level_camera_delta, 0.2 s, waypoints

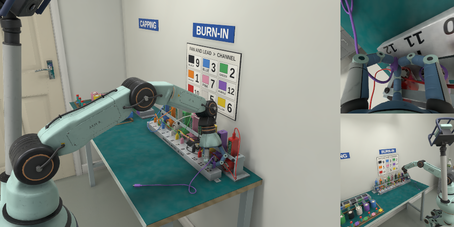R 182 644 1010, 13 94 -30, 53 19 83, 13, tips 0 -17 132, 9 6 128, -13 8 132. Base. Camera 683, 0 37 93, 100 1 0

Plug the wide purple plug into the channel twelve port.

R499502501500500500514t500495501i510505504m494503501 B500500500
